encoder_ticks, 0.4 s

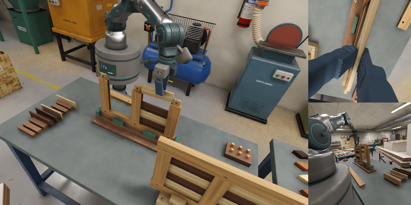R joints -47 56 45 0 79 -40, 528 545 1091, -1 0 -100, -100 4 1, 7. Torso joints 255. Base. Camera 1137 716 1535, -74 -24 -63, -39 92 10
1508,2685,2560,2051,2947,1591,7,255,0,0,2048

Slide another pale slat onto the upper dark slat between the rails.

1508,2687,2576,2051,2928,1591,0,255,0,0,2048
